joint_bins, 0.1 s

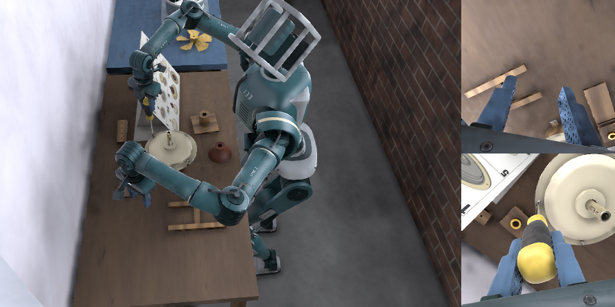R joints 114 15 -105 83 -66 86 3, 480 -33 262, 1 0 -100, -87 49 0, 29. L joints 111 66 -96 91 -80 103 81, 455 391 281, 0 -1 -100, 81 -58 1, 46. Torso joints 349. Base. Camera 221 1126 1371, -3 -64 -76, -100 1 3

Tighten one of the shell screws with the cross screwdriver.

132 127 123 128 132 125 160 0 128 128 128 128 128 128 128 106 128 128 128 128
